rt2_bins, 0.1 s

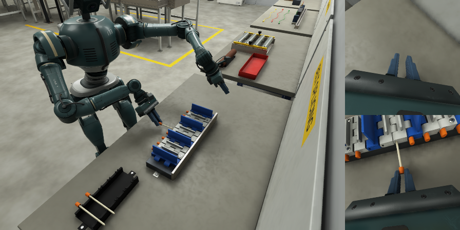R 502 40 39, 62 17 -76, 26 -97 0, 11. L 642 373 149, 44 43 -79, 70 -71 1, 18. Base. Camera 1109 -450 707, -56 54 -62, 69 73 1

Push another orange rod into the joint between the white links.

0 136 130 128 128 128 128 254 128 128 128 128 128 128 213 128 128 128
